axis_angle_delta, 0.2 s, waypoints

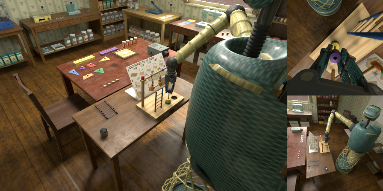R 568 -313 163, 0 0 -100, 87 50 0, 26. Base. Camera -87 604 977, 56 -55 -62, -70 -72 0

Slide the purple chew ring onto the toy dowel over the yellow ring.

position: 0.0 0.0 -0.9; rotation: 0.12 0.95 -0.30 0.8; gripper: 0.0
base: 0.0 0.0 0.0
